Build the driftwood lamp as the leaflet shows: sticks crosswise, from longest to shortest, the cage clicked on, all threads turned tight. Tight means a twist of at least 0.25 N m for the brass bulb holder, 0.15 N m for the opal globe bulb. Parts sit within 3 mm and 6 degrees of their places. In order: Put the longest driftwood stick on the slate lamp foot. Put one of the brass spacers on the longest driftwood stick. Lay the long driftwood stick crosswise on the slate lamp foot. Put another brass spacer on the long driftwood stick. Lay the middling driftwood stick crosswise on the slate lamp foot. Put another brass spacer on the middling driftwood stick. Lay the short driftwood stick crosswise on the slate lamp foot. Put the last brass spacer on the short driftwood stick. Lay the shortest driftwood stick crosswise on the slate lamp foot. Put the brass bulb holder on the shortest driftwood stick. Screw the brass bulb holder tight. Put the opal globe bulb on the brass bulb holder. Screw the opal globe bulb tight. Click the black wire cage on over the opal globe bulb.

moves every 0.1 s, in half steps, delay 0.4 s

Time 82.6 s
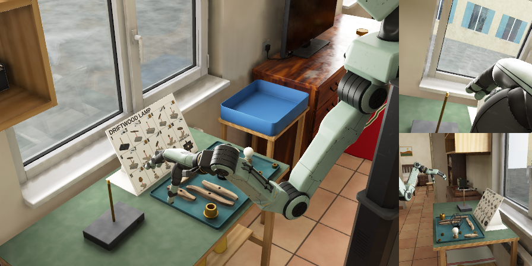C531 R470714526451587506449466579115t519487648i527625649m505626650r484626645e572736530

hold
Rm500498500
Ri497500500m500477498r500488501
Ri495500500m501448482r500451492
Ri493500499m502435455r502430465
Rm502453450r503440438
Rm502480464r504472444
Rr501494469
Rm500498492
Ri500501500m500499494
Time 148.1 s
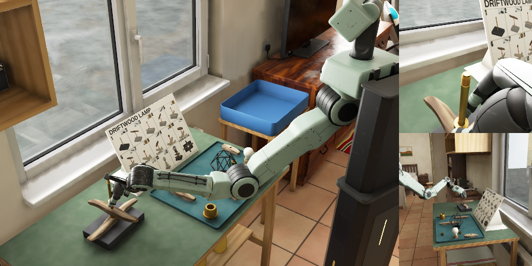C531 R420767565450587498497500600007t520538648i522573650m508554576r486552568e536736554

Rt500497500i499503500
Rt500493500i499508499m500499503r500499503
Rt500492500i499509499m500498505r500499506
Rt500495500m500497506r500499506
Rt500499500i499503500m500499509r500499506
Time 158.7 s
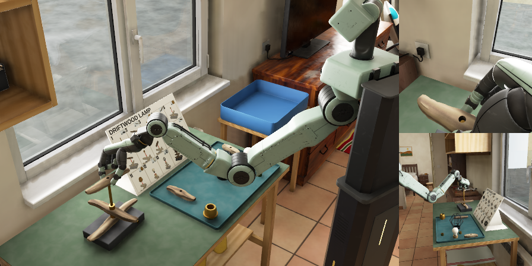C531 R420742566474585454413500550013t520534648i520579650m508554576r486551568e537740576

R500556500500488500500
R500538500500494500500
R502522499
hold
R500502500
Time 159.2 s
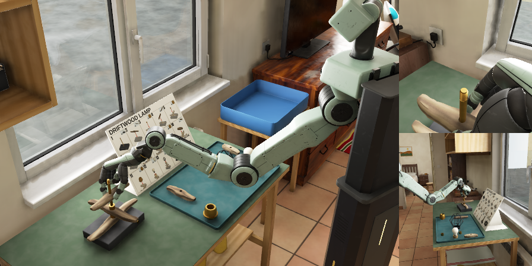C531 R419760566481585450407500536013t520534648i520578650m508554576r486551568e540743579

hold
hold
hold
hold
Rt501509498i501491498
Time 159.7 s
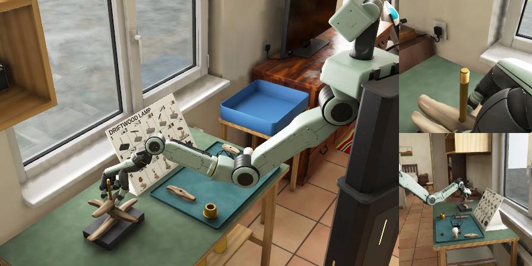C531 R419766566483585450406500533013t520534648i520579650m508554576r486551568e541744580

Rt501500500i500499500
Rt500499500i500501500
hold
Rt500499500i500501500
hold
Rt500495500i499504500m500500501r500500501
Rt500491500i499509499m500499506r500498506
Rt500492500m500498509r500499506
Ri500504500m500498509r500499506
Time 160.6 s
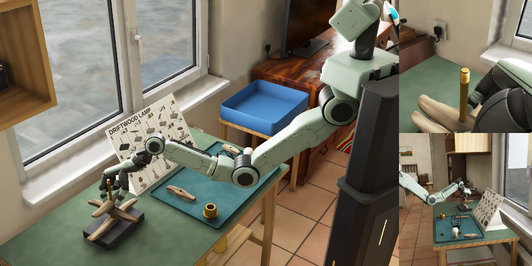C531 R419766566483585450406500533017t519532648i520581650m508554576r486551568e541744580

Rm500500507r500499506
Rm500501505r500499505
Rr500499504
hold
hold
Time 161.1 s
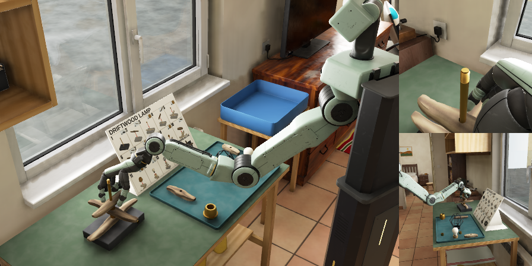C531 R419766566483585450406500533028t519524648i519589650m508552585r486550574e541744580

R500496500
R500484500e500488500
R500470500e502472499
R502458499e500460500
R502450499e500458500
R500454500e500460500
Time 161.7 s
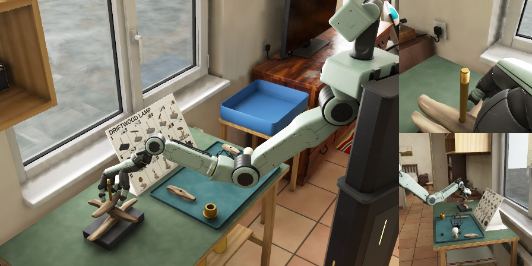C531 R419766566483585450406500533029t519523648i520589650m508553589r487548579e541744580

R500460500e500462500
R501464502e500462500
R500462500e500462500
R500464500e500462500
R500462500e500462500
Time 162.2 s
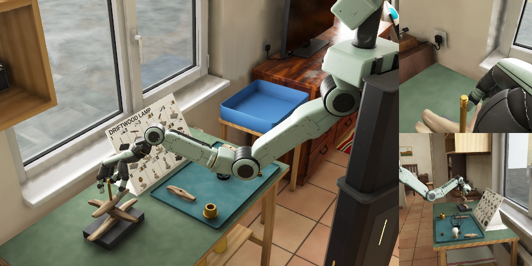C531 R419754566482585450406500533029t519523648i520589650m508553589r487548579e541734580

R500464500e503462501
R500462500e503462501
R502464499e503462501
R502470499e504464500
R500486500e503478501
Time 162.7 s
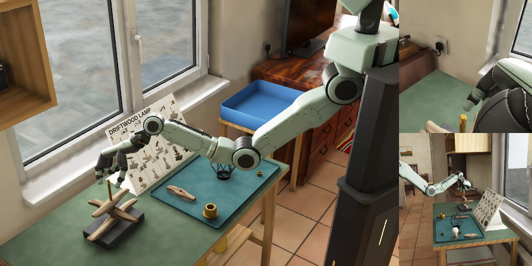C531 R419744566483585450406500533029t519523648i520589650m508553589r487548579e541723580

Re503494501
hold
hold
hold
R511500512501496502500
